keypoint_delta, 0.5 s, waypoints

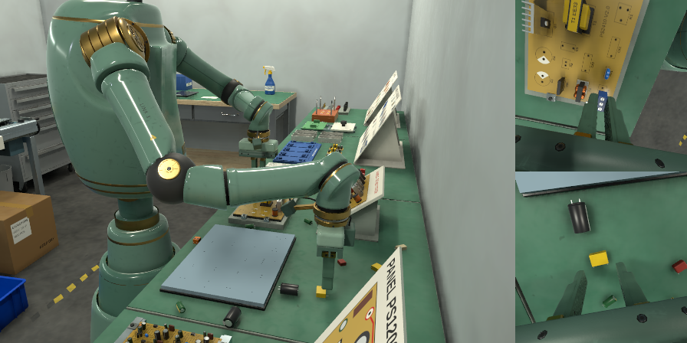R 137 463 716, 0 100 1, 17 -1 98, 42. L 2 438 1220, 0 100 -1, -96 0 27, 11. Base. Camera 1306, 0 32 95, 100 0 0

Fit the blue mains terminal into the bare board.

R500513501503499497502500497 L500515500504501501496501503
